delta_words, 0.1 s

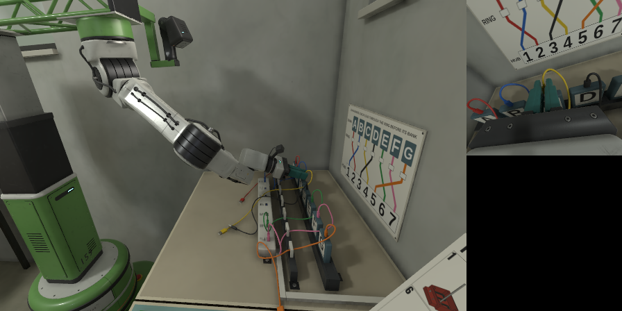R 253 391 764, 94 33 -7, -12 14 -98, 10. Base. Camera 514, -2 36 93, 100 6 0

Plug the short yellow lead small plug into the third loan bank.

R left 1 down 5 tipnear 5 ccw 1 tipright 6 close 10 B500500500
